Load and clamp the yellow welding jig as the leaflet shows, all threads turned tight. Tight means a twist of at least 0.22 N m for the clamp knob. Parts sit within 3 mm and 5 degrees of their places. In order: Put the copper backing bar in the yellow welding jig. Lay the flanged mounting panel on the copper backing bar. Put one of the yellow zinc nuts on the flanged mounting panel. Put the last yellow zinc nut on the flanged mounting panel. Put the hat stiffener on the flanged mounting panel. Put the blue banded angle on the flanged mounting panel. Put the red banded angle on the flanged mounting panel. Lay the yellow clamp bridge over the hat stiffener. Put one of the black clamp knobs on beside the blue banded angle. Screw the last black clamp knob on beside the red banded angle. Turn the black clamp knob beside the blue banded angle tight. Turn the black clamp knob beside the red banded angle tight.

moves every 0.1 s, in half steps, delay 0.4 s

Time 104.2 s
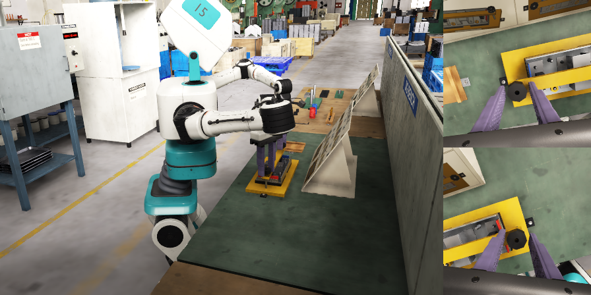C522 R536650559500600500443500418046e534573484 L561650625500600500478500402046e525573690

R499500502500392500500e501508498 L502498501500390500500e498486499
R500500500500392500500 L500500500500390500500
R500500500500390500500 L500500500498392499500
R500500500500390500500e499508497 L500500500500392500500e497484496
R500500500500390500500 L500500500500390500500
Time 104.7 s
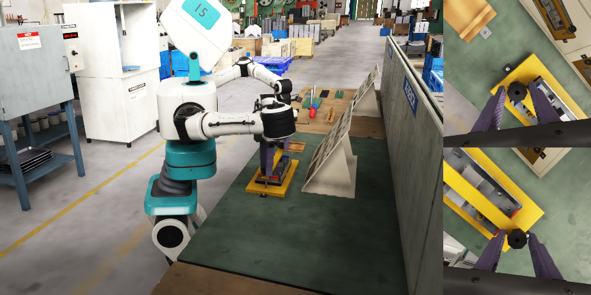C522 R536650559500600500544500410046e535576484 L561649625500600500575500434046e525570689

R501500498500390500500 L501500498500390500500
R500500500500390500500e501506498 L500500500500390500500e497482494
R500500500500392500500 L500500500500390500500
R500500500500392500500 L500498500500392500500
R500500500500390500500 L500500500500392500500e497480494
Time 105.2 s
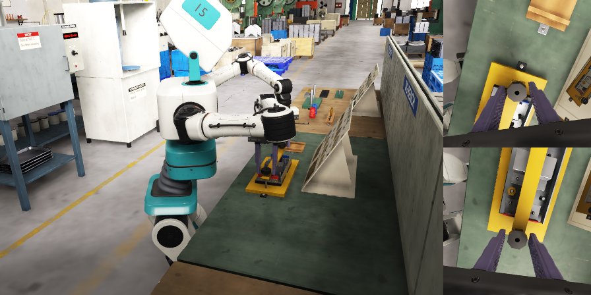C522 R536650559500600500600500494046e535579484 L561650625500600500595500532046e524566688

R500500500500390500500 L500500500500390500500
R500500500499390502500e502504501 L500500500500390500500
R500500500500390500500 L500500500500390500500
R500500500500390500500 L500500500500392500500e495476488
R500500500498392499500 L498500499500392500500
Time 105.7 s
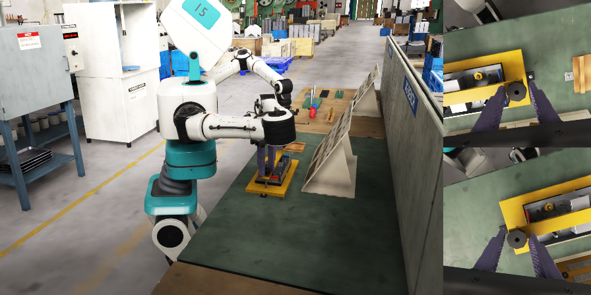C522 R536649559500600500554500584046e535581484 L561649625500600500518500598046e523561686

R500500500498392499500 L498500499500390500500
R500500500500390500500e500502500 L500500500500390500500
R500500500500390500500 L502500501500392500500
R500500500500398500460 L500500500502398501460
R500500500500438500460 L500498500502436501460
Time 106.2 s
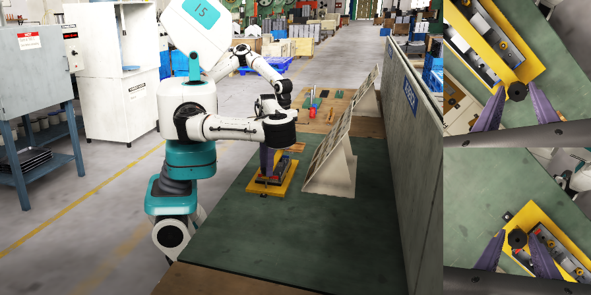C522 R536649559500600500454500589046e536583484 L561650625500600500423500564046e522555683

R500502500500480500460 L500500500500480500460
R500500500500498500460
R500500500500500500490 L500500500500500500490
R500500500500500500490 L500500500500500500490
R500500500500508500490 L500500500500508500490
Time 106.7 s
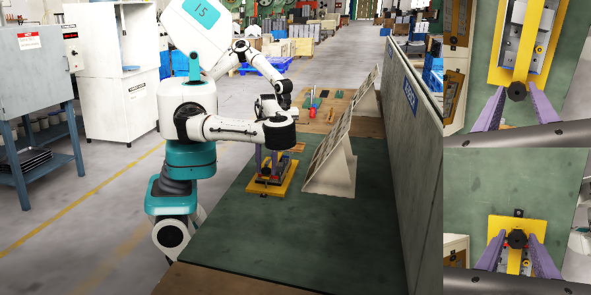C522 R536649559500600500407500537036e536584484 L561649625500600500400500499037e521551680

R500500500500546500500 L500500500500548500500e501506507
R500500500500588500500 L500500500500588500500
R500500500500606500500e498488499 L500500500500606500500
R500500500500610500500 L500500500500610500500
R500500500500610500500 L500500500500610500500
R500500500500610500500 L500500500500608500500
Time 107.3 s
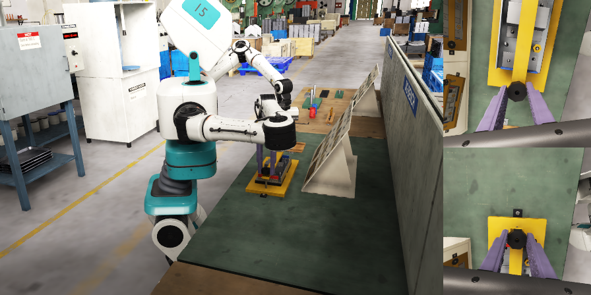C522 R536650559500600500419500559036e536584484 L561649625500600500403500525037e522553681

R500500500500610500500e500490500 L500500500500608500500e502518510
R501500498500608500500 L500500500500610500500
R501500498500608500500 L500500500500610500500
R501500498500610500500e500490500 L500500500500608500500e502516508
R501500498500610500500 L500500500500608500500
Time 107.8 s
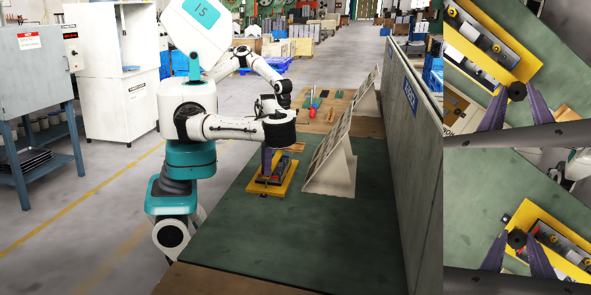C522 R536650559500600500511500599036e536581484 L561650625500600500473500596037e523559685

R501500498500610500500 L500500500500610500500
R501500498500610500500e497488501 L500500500500610500500
R501500498500608500500 L500500500500610500500e503514504
R501500498500608500500 L500500500500610500500
R499500497500610500500 L500500500500608500500
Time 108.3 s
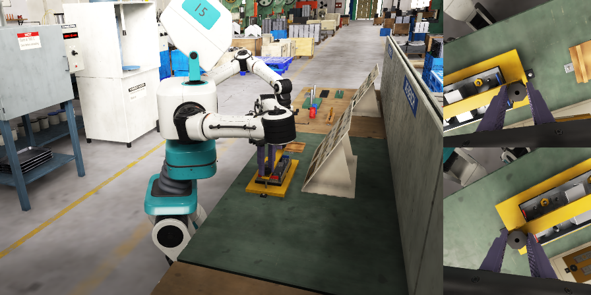C522 R536650559500600500592500539036e535580484 L561650625500600500570500571037e524564688

R499500497500610500500 L500500500500608500500e501508503
R499500497500610500500 L500500500500610500500
R498500499500610500500 L500500500500610500500
R498500499500610500500e497486501 L500500500500608500500
R498500499500608500500 L500500500500608500500
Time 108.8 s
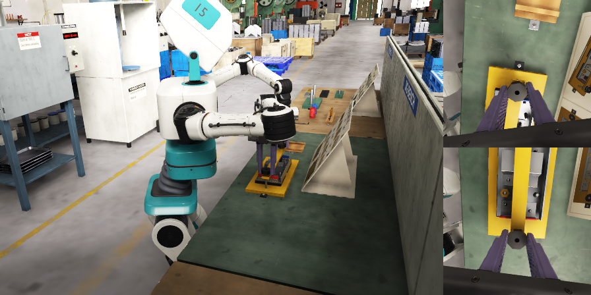C522 R536650559500600500580500440036e535577484 L561650625500600500597500474037e524568689

R498500499500608500500 L500500500500610500500e501508503
R498500499500610500500 L500500500500610500500
R498500499500610500500 L500500500500610500500
R498500499500608500500 L500500500500610500500
R500500500500602500510e497486501 L500500500500602500510e501506503
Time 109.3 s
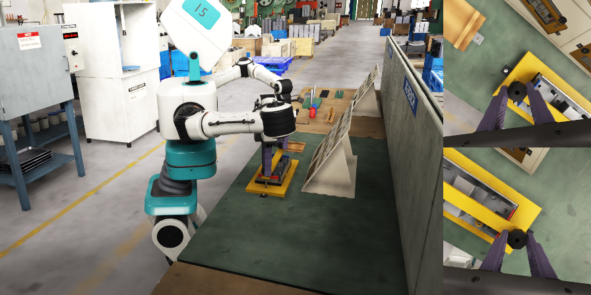C522 R536650559500600500487500401036e534574484 L561650625500600500525500403037e525572690

R500500500500566500500 L500500500500564500500
R500500500500524500500 L500500500500524500500
hold
hold
R500500500
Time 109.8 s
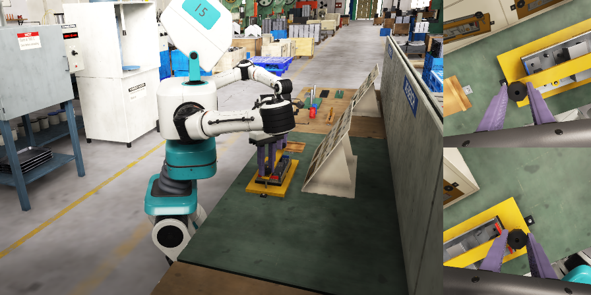C522 R536650559500600500410500456036e534572485 L561650625500600500433500426037e525574690

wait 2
R500500500500454500500 L500500500500454500500
R500500500500406500500 L500500500500406500500
R500500500500392500500 L500500500500392500500e496484498
R500500500500392500500e501506498 L500500500500392500500
R500500500500390500500 L500500500500390500500
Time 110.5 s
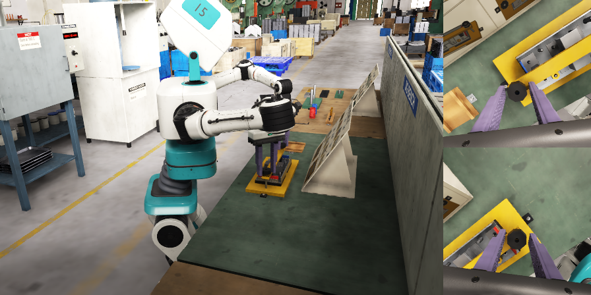C522 R536650559500600500410500456046e534572484 L561650625500600500433500425047e525574690

R500500500500390500500 L500500500500390500500
R500500500500390500500 L500500500500390500500
R500500500500390500500e501508498 L500500500500390500500
R500500500500392500500 L500500500500390500500
R499500502500392500500 L500500500498392499500e496486498
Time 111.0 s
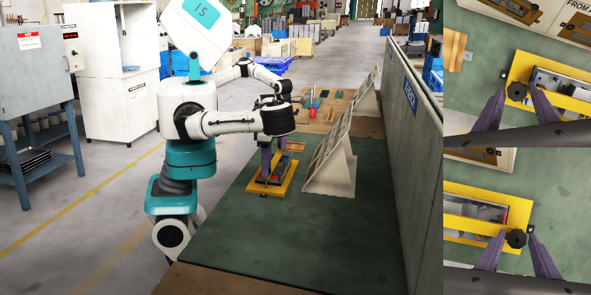C522 R536650559500600500493500400046e535575484 L561650625500600500531500405047e525571690

R500500500500390500500 L500500500498392499500
R500500500500390500500e500502500 L500500500500390500500
R500500500500390500500 L498500499500390500500e498482492
R500500500500390500500 L500500500500390500500
R500500500500392500500 L500500500500390500500
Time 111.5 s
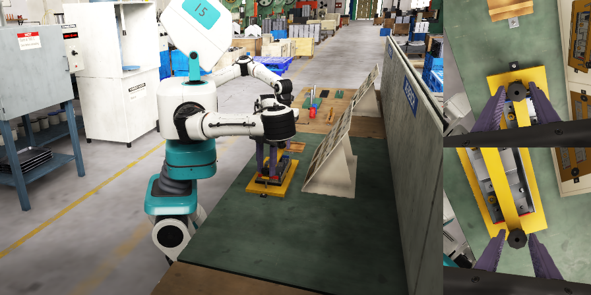C522 R536650559500600500583500445046e535578484 L561650625500600500598500480047e524568689

R500500500500392500500 L500500500500390500500e497482494
R500500500500390500500 L500500500500392500500
R500500500500390500500e501502503 L500500500500392500500
R500502500499390502500 L500500500500390500500
R500500500500390500500 L500500500500390500500e496478491
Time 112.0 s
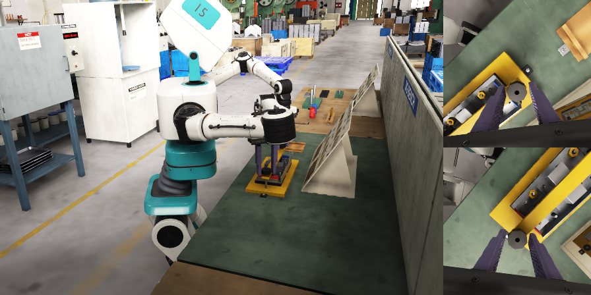C522 R536650559500600500589500545046e535580484 L561650625500600500565500576047e524563687

R500500500500390500500 L500500500500390500500
R500500500500392500500 L500498500500392500500
R500500500500392500500 L500500500500392500500
R500500500498390499500e502502501 L500500500500390500500e495474484
R500500500498390499500 L500500500500390500500
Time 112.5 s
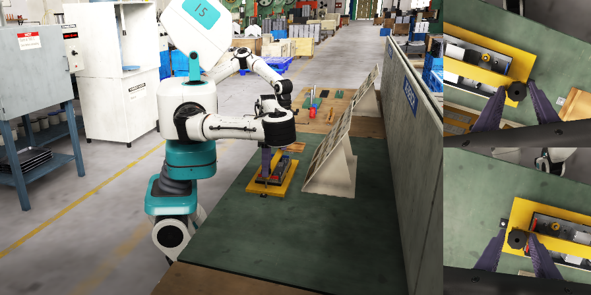C522 R536650559500600500504500600046e536582484 L561650625500600500466500594047e523558685

R500500500500398500460 L500500500500398500460
R500500500500438500460 L499500502500438500460
R501500498500480500460 L500500500500480500460
R500500500
R500500500500500500463 L500500500500500500460
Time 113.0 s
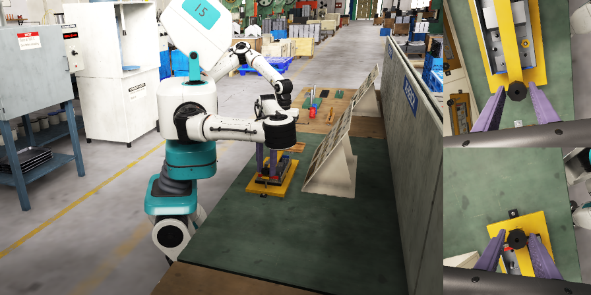C522 R536650559500600499415500553046e536584484 L561650625500600500402500518047e521552681

hold
R500500500500508500500 L500500500500508500500
R500500500500546500500e499494497 L500500500500548500500
R500500500500588500500 L500500500500588500500
R500500500500606500500 L500500500500606500500
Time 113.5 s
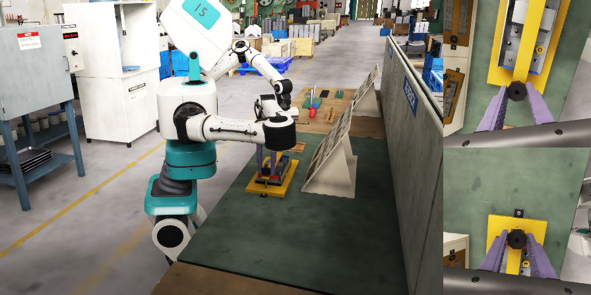C522 R536650559500600500407500537037e536584484 L561650625500600500400500499036e521551681

R500500500500610500500e498490499 L500500500500610500500
R500500500500610500500 L500500500500610500500e504520509
R500500500500610500500 L500500500500608500500
R500500500500608500500 L500500500500608500500
R500500500500608500500 L500500500500610500500
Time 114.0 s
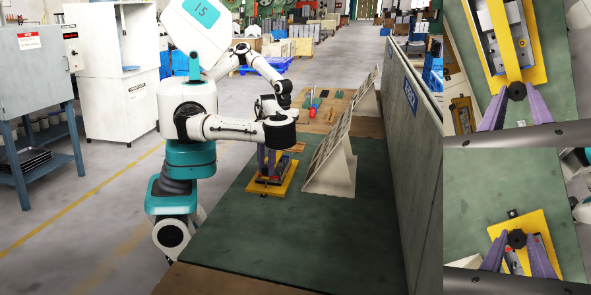C522 R536650559500600500450500587037e536583484 L561650625500600500422500562036e522557684

R500500500500610500500e498490499 L500500500500610500500e502516508
R501500498500610500500 L499500502500608500500
R501500498500610500500 L499500502500608500500
R501500498500610500500 L499500502500610500500
R501500498500610500500e498488499 L499500502500610500500e499512506
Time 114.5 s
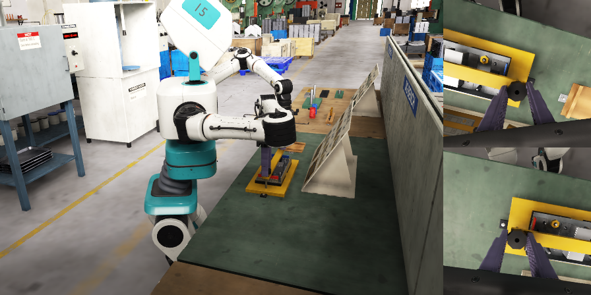C522 R536650559500600500551500586037e536581484 L561650625500600500515500599036e524562687

R501500498500608500500 L499500502500608500500
R501500498500608500500 L499500502500608500500
R499500497500610500500 L499500502500610500500
R498500499500610500500e497488501 L501500503498610499500e499508506
R498500499500610500500 L501500503498610499500
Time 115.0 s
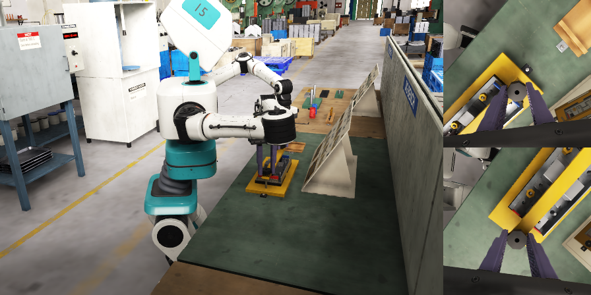C522 R536650559500600500600500509037e535579484 L561650625500600500589500545036e524566688

R498500499500608500500 L501500503501608498500
R498500499500608500500 L502500501501608498500
R498500499500610500500e498490499 L502500501501610498500
R498500499500610500500 L502500501499610497500
R498500499500608500500e497486501 L502500501498610499500e500506504
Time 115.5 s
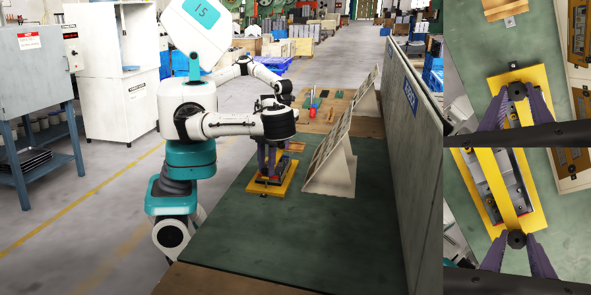C522 R536650559500600500548500412037e535577484 L561650625500600500577500437036e525570690

R498500499500608500500 L502500501498608499500
R498500499500610500500 L502500501498608499500
R500500500500602500510 L502500501498602499510
R500500500500564500509 L500500500498564499500
R500500500500526500500 L500500500498524499500
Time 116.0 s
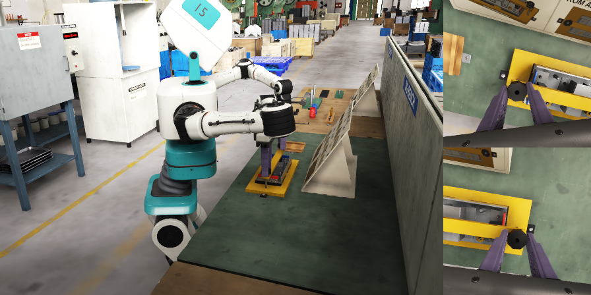C522 R536650559500600500448500415037e534574484 L561650625499600500483500401036e525573690

hold
hold
hold
hold
hold
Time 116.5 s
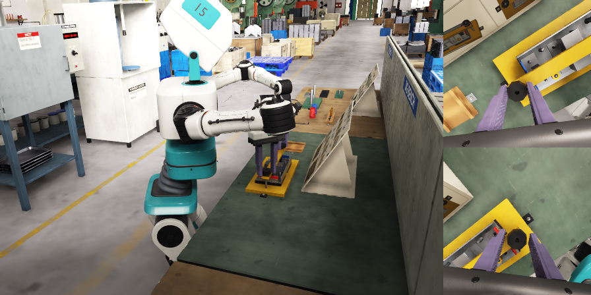C522 R536650559500600500408500461046e534573485 L561650625500600500430500429046e525575691

R500500500500452500500e498498499 L500500500500454500500e499490497
R499500502500406500500 L500500500500408500500
R499500502500392500500 L501498498500392500500
R500500500500390500500 L500500500500390500500e499488497
R501500498500390500500 L500500500500390500500
R500500500500390500500e500506496 L500500500500390500500
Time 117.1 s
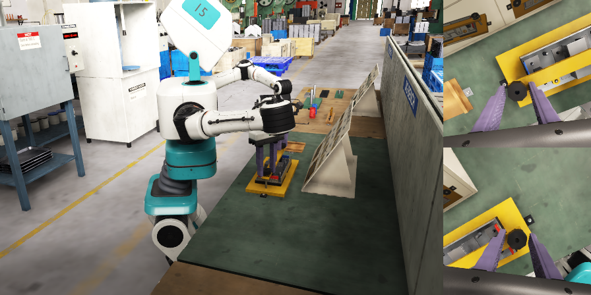C522 R536650559500600500421500439046e534573485 L561650625500600500449500414046e525575691

R500500500500390500500 L500500500499390502500
R500500500500392500500 L500500500498392499500e496484498
R500500500500392500500 L500500500500392500500
R500500500500390500500 L500498500500390500500
R500500500500390500500e500504500 L500500500500390500500
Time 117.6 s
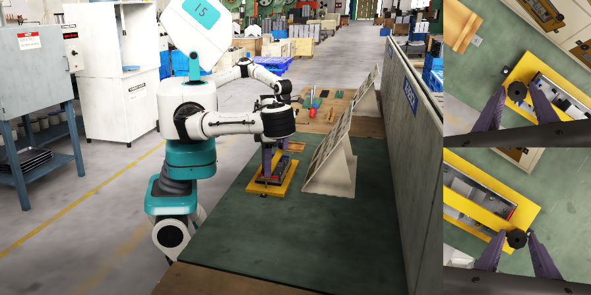C522 R536650559500600500525500403046e535576484 L561650625500600500559500419046e525571690

R500500500500390500500 L500500500500390500500e497480494
R500500500500390500500 L501500498500390500500
R500500500500392500500 L500500500500392500500
R500500500500392500500 L500500500500392500500
R500500500500390500500e500504500 L500500500500390500500
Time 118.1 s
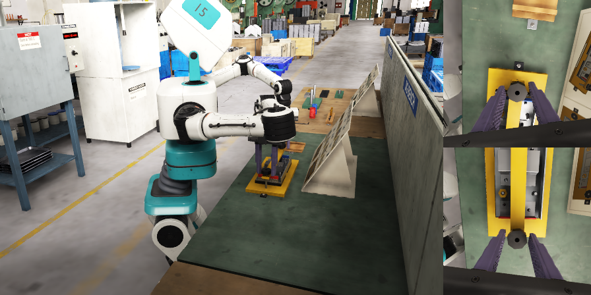C522 R536650559500600500596500474046e535578484 L561650625500600500599500512046e524567688

R500500500500390500500 L500500500500390500500e495478493
R500500500500390500500 L500500500500390500500
R500500500499390502500 L500498500500390500500
R500500500498390499500e503504506 L500500500500392500500
R500500500500392500500 L500500500500392500500
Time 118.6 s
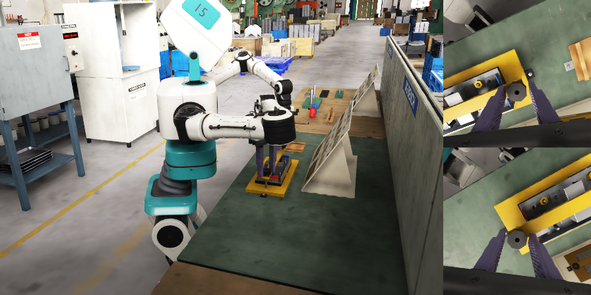C522 R536650559500600500570500571046e535580484 L561650625500600500539500592046e524563687

R500500500500392500500 L500500500500390500500
R500502500500390500500e502504501 L500500500500390500500e494472486
R500500500500390500500 L500500500500392500500
R500500500500390500500 L500498500502392501500
R500500500500398500492 L500500500502398501492
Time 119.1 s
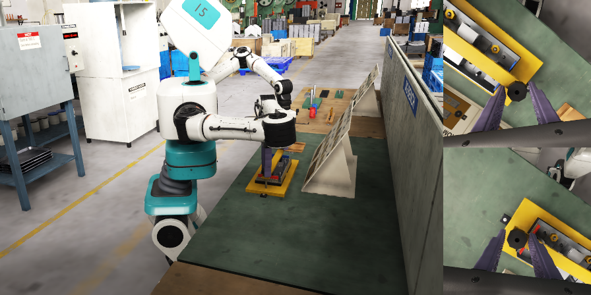C522 R536650559500600500473500596046e536583484 L561650625500600500439500579046e523558685

R500500500500438500500 L500500500500436500500
R500500500501480498500
hold
R500500500500500500492 L500502500500500500500
L500502500500500500492
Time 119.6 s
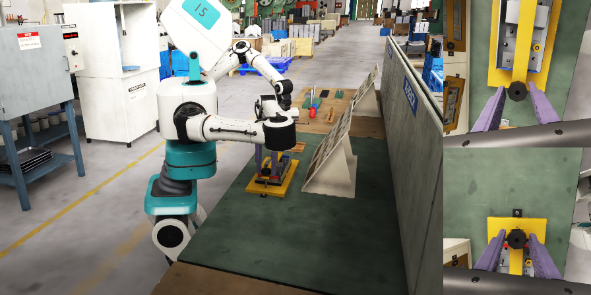C522 R536650559499600500408499538046e536585484 L561650625500600500400500501046e521552681

hold
hold
R500500500499508502492 L500500500500506500500
R500500500499546502500e500490500 L500500500500540500492
R500500500500586500500 L500500500500576500500
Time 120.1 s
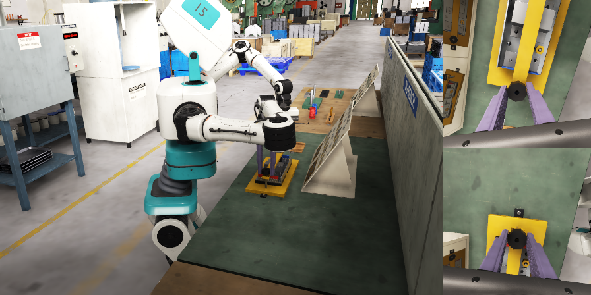C522 R536650559500600500407500537036e536585484 L561650625500600500400500500037e521552681

R500500500499602502500 L500500500500592500500
R500500500499606502500 L500500500500594500500
R500500500500608500500e499492497 L500500500500594500500
R500500500500606500500 L500500500500592500500
R500500500500606500500 L500500500500592500500e502514508
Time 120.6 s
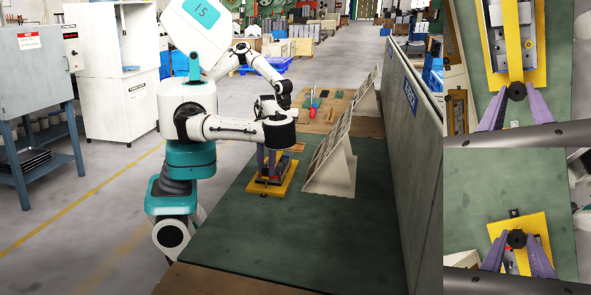C522 R536650559500600500440500580036e536583484 L561650625500600500411500546037e522555683

R500500500500606500500 L500500500500594500500
R500500500502606501500e497492501 L500500500500594500500
R500500500502608501500 L500500500500594500500
R500500500502608501500 L500500500500594500500
R500500500502606501500e496492498 L500500500500594500500e502510505
